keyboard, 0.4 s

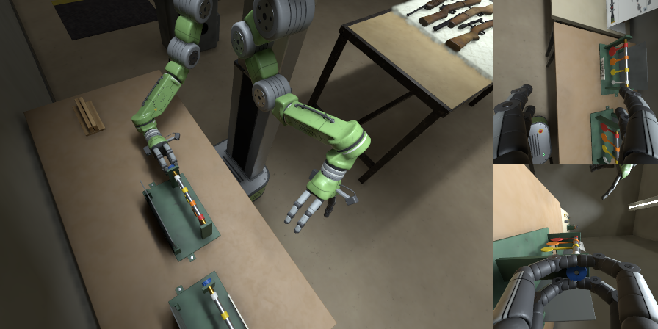R -166 821 440, 55 0 -83, -3 -100 -2, 0, tips 19 -3 128, 18 7 129, -18 5 130, -18 -4 130. L 263 688 242, -17 86 -48, -79 -41 -46, 126, tips 18 74 147, 18 -74 147, -18 -74 147, -18 74 147. Base. Camera 948, 10 86 50, 99 -12 0

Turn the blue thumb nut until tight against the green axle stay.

R> i26 l39 index 0 -1 -1
